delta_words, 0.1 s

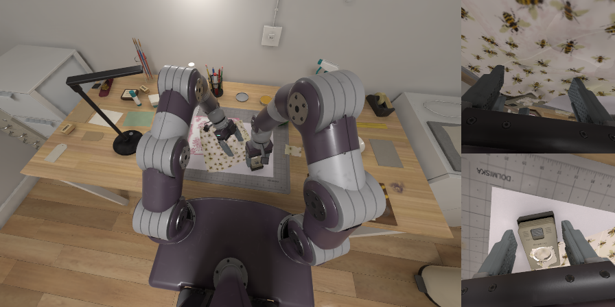R 113 641 328, 4 99 -12, -96 0 -27, 66. L 22 661 418, 47 81 -36, 47 12 87, 94. Base. Camera 689, 0 87 50, 100 0 0

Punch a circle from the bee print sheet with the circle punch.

R down 1 close 40 L down 1 tipaway 0 open 1 B500500500
